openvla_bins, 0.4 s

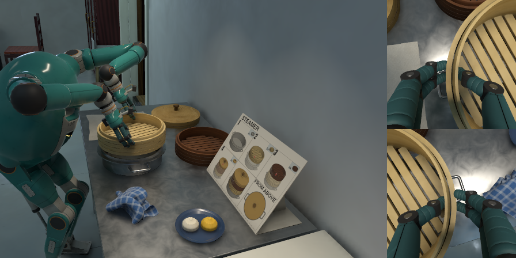R -254 51 1273, 42 80 43, 11 42 -90, 8, tips 0 -14 145, 12 11 146, -12 12 146. L -288 -63 1524, 41 80 44, 12 43 -90, 9, tips 0 13 145, 12 -12 146, -12 -13 147. Base. Camera 764, 6 -91 -42

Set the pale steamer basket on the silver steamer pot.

127 134 130 128 128 128 0 128 127 128 128 128 128 128 127 127 127 135 131 128 128 128 0 128 128 128 128 128 128 128 128 128 128 128 128
